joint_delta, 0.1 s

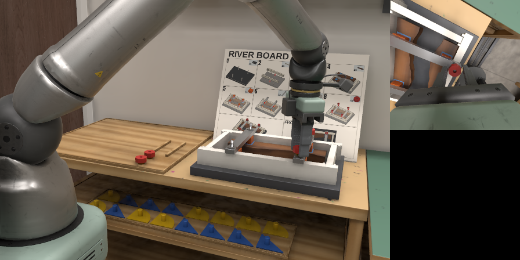R joints 72 42 44 90 -32 62 -139, 453 -387 99, 0 0 -100, -88 -48 0, 38. Torso joints 472. Base. Camera -430 -472 375, 90 35 -27, 36 -93 2

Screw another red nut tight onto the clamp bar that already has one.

R499500499500501499504500 B500500500
